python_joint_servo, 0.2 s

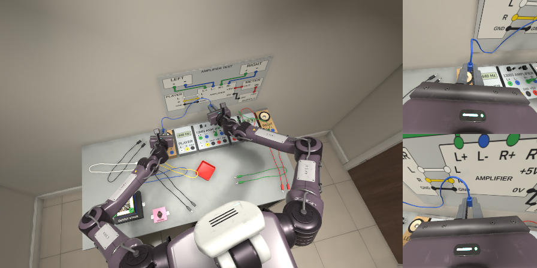R joints 68 41 -99 80 5 -30 -90, 736 -169 1035, 89 16 -42, 17 -99 -1, 11. L joints 46 39 -73 89 -2 -40 -108, 672 110 1002, 83 -17 -53, -19 -98 0, 11. Torso joints 873. Base. Camera 89 66 2067, 43 -12 -89, -26 -97 0
right.servo_j([1.188, 0.720, -1.729, 1.395, 0.085, -0.519, -1.569])
right.gripper.move(0.011)
left.servo_j([0.804, 0.674, -1.275, 1.554, -0.032, -0.693, -1.882])
left.gripper.move(0.011)
torso.move(0.873)
base.move(0.000, 0.000, 0.000)

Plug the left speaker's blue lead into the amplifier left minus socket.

right.servo_j([1.150, 0.690, -1.781, 1.401, 0.166, -0.570, -1.586])
right.gripper.move(0.000)
left.servo_j([0.730, 0.728, -1.378, 1.676, 0.164, -0.747, -1.951])
left.gripper.move(0.000)
torso.move(0.872)
